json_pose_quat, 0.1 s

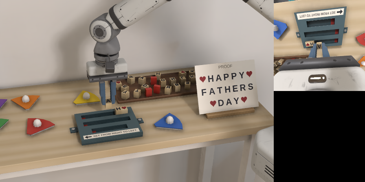R 530 427 69, -4 1 -100, 23 97 0, 17. Base. Camera -492 886 743, 76 -41 -50, -47 -88 1
{"arm": {"position": [0.530, 0.427, 0.069], "rotation": [0.022, -0.116, -0.993, -0.003], "gripper": 0.017}, "base": [0.000, 0.000, 0.000]}

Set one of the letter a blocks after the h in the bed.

{"arm": {"position": [0.531, 0.427, 0.062], "rotation": [0.022, -0.117, -0.993, -0.003], "gripper": 0.000}}
